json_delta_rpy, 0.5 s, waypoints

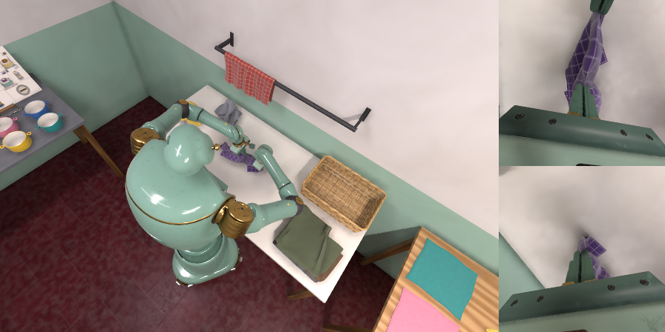R 481 -65 113, 25 14 -96, -97 0 -26, 2. L 478 63 109, 24 -13 -96, -97 0 -24, 2. Base. Camera -155 -414 1288, 43 29 -86, 64 -77 6

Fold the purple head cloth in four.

{"right": {"position": {"x": -15.0, "y": -41.4, "z": -28.6}, "rotation": {"roll": -0.1, "pitch": 0.1, "yaw": 0.0}, "grip": 0.00}, "left": {"position": {"x": -15.6, "y": -40.2, "z": -28.1}, "rotation": {"roll": -0.1, "pitch": -0.5, "yaw": 0.0}, "grip": 0.00}, "base": {"forward": 0.0, "left": 0.2, "turn_left": 0.0}}
